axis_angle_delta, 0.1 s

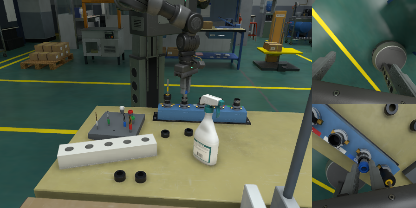R 468 -220 137, 0 0 -100, 18 -98 0, 20. L 375 510 441, 0 0 -100, 0 -100 0, 110. Base. Camera 1182 -933 503, -73 56 -39, 61 79 0

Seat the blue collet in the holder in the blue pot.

right position: 0.0 0.0 -1.5; rotation: 0.33 -0.90 -0.27 0.1; gripper: 1.1
left position: 0.0 0.0 0.0
base: 0.0 0.0 0.0
